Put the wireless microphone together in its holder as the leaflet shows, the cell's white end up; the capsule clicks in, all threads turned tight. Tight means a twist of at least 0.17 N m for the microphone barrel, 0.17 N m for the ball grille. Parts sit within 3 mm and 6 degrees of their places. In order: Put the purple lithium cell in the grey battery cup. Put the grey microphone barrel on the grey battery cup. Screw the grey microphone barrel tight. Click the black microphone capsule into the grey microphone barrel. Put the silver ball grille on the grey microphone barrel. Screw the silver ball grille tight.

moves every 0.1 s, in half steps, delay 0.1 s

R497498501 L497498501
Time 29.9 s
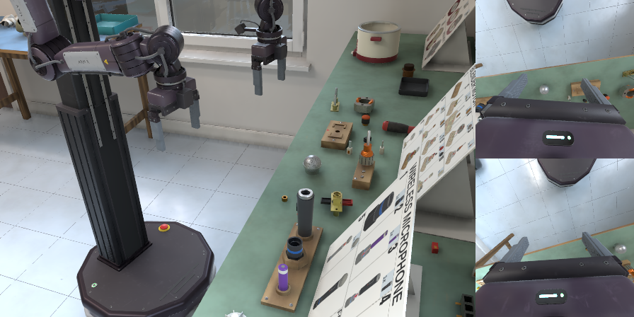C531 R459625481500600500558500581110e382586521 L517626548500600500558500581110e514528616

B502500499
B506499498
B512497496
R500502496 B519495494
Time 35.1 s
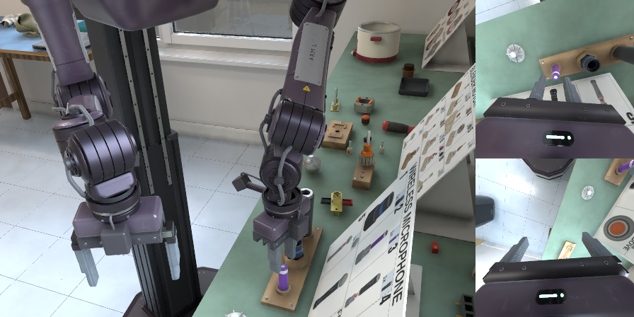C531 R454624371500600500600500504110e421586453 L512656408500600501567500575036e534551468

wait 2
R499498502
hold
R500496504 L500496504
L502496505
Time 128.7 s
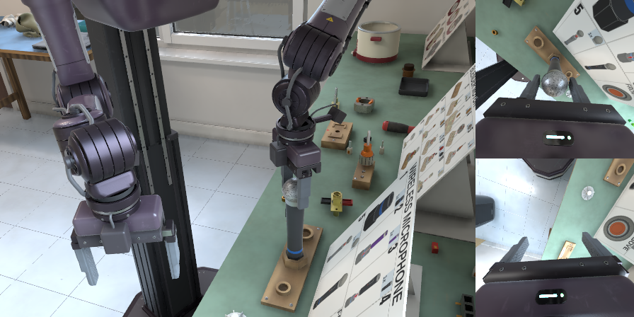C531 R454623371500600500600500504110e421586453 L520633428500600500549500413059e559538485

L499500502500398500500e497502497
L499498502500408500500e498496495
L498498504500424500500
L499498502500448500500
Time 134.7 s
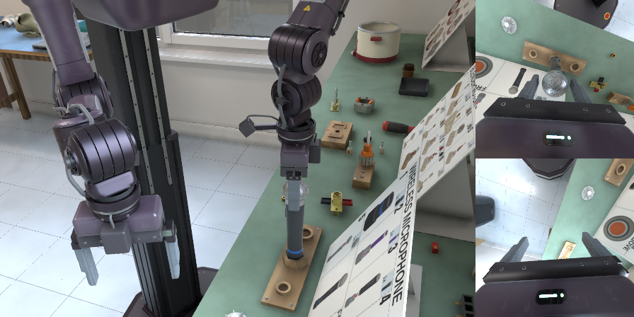C531 R454623371500600500600500504110e421586453 L520632428500600500517500599064e555512471

L499430508
L495414515500500500524
L489426539
L482450560
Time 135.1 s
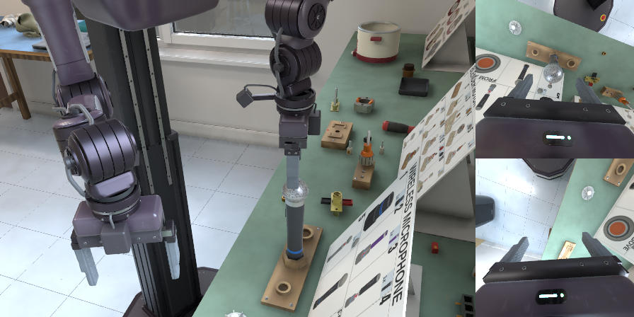C531 R454623371500600500600500504110e421586453 L519616432500600500517500599088e559502477

L484472554
L491486535
L496494518
L499498506500500500503
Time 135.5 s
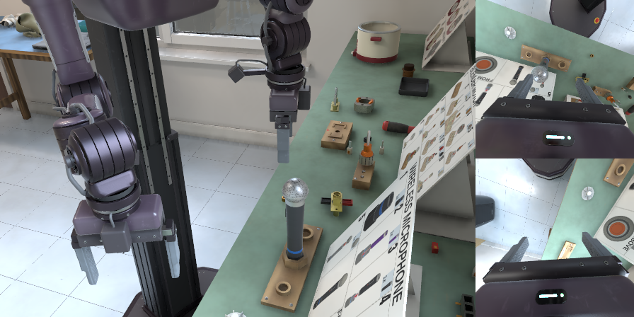C531 R454623371500600500600500504110e421586453 L517612440500600500517500599088e561499481

hold
hold
hold
hold
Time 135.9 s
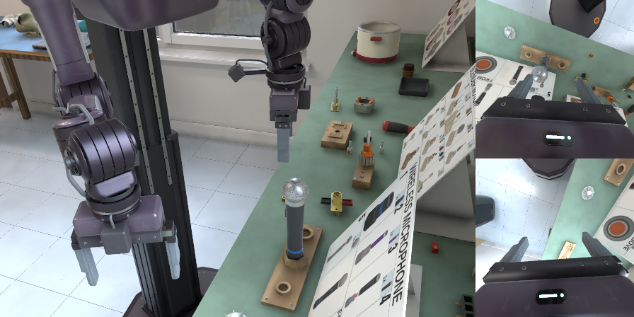C531 R454623371500600500600500504110e421586453 L517612440500600500517500599091e561499481

hold
hold
hold
hold
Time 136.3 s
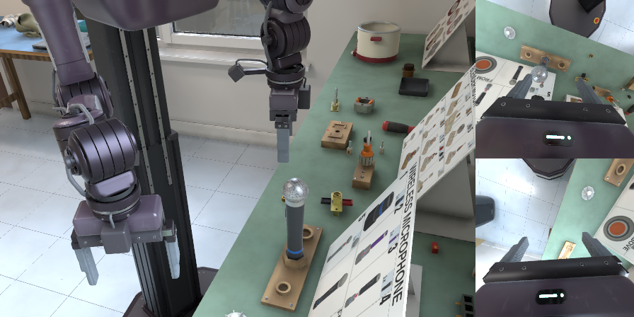C531 R454623371500600500600500504110e421586453 L517612440500600500517500599091e561499481

hold
hold
hold
hold
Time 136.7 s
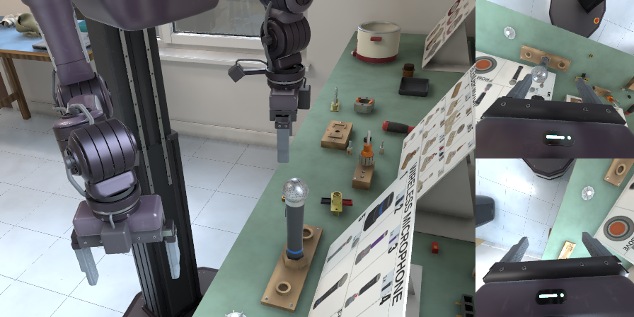C531 R454623371500600500600500504110e421586453 L517612440500600500517500599091e561499481

done
